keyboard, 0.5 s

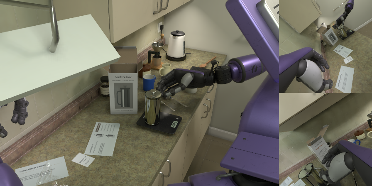R 137 710 1243, -76 38 -52, -58 -5 81, 31, tips 26 53 218, 37 111 219, 7 111 219, -22 112 213, -48 115 191. L -459 573 756, -1 100 6, -30 5 -95, 50, tips 26 -44 218, 41 -120 220, 11 -121 219, -17 -70 116, -37 -68 104. Camera 875, 0 50 86, 100 -1 0

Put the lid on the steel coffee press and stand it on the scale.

R> d29 r57 w35
